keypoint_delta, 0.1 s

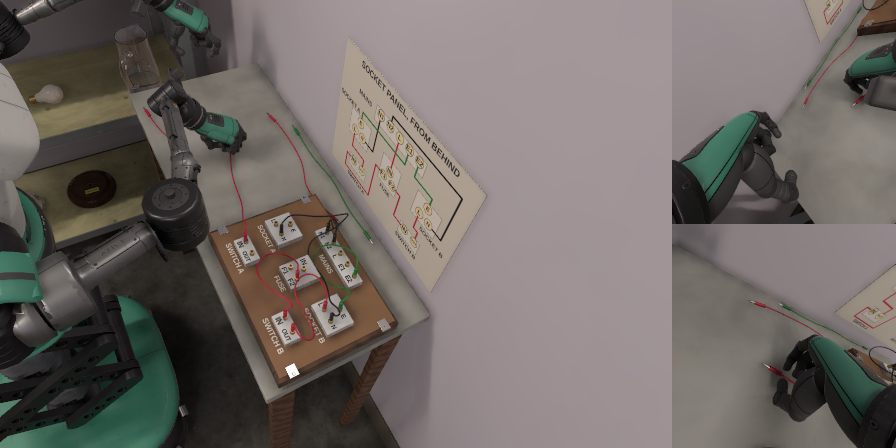R -185 886 832, 0 100 7, 97 -1 22, 5, tips 18 33 107, 18 62 107, 6 43 75, -10 40 66, -21 39 60. L -271 761 1020, -1 100 0, -100 -1 -6, 36, tips 15 -12 112, 15 -82 113, 6 -44 74, -10 -40 66, -21 -39 60. Base. Camera 900, 8 82 57, 99 -10 0

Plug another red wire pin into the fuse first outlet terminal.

R501501501496501500505501501t500500500i500500499m499500500r500499499l500500500 L500500500495500499504500500t500501500i500500500m500500500r500500500l500500500 B500500500
